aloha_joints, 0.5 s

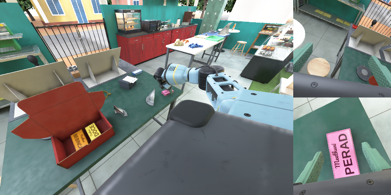R joints 93 64 -93 68 -120 83 115, 474 -650 873, -12 -50 -86, -97 24 0, 75. L joints 34 78 30 129 66 -75 -138, 453 447 1301, 94 3 -33, 8 -99 13, 110. Torso joints 464. Base. Head -45 43. Camera 136 -59 1388, 52 -52 -68, -70 -71 0
[0.596, 1.364, 0.522, 2.248, 1.158, -1.316, -2.403, 1.00, 1.615, 1.119, -1.616, 1.193, -2.091, 1.441, 2.007, 0.68, 0.464, 0.000, 0.000, 0.000, -0.781, 0.742]

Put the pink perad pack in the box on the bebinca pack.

[0.596, 1.364, 0.522, 2.248, 1.157, -1.316, -2.403, 1.00, 1.593, 1.113, -1.617, 1.163, -2.092, 1.406, 1.998, 0.68, 0.464, 0.000, 0.000, 0.000, -0.778, 0.743]
